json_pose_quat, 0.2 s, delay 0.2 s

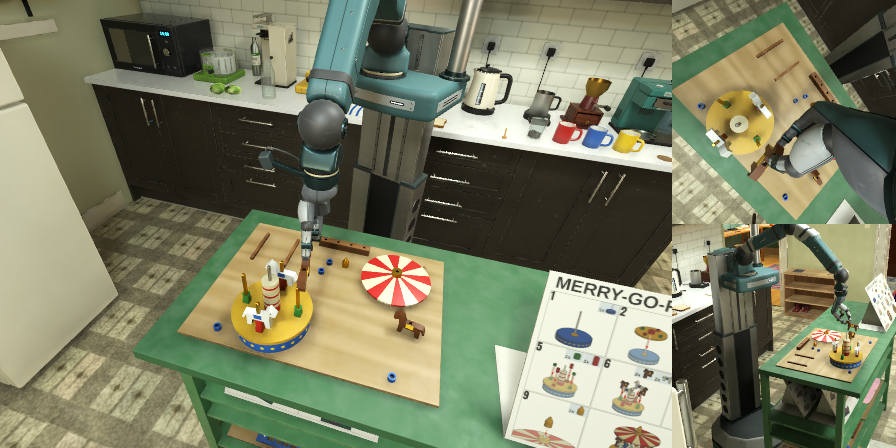R 638 196 1106, 55 30 -78, -69 -38 -62, 7, tips 15 30 124, 16 59 126, 6 45 63. Base. Camera 1016 508 1543, -67 -44 -60, -58 81 5
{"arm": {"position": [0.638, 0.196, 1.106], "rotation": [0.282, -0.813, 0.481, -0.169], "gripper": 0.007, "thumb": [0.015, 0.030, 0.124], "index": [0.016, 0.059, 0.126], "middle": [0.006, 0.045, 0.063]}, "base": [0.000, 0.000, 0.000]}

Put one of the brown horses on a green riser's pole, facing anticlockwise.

{"arm": {"position": [0.638, 0.182, 1.077], "rotation": [0.280, -0.809, 0.488, -0.172], "gripper": 0.000, "thumb": [0.016, 0.043, 0.120], "index": [0.018, 0.046, 0.121]}}
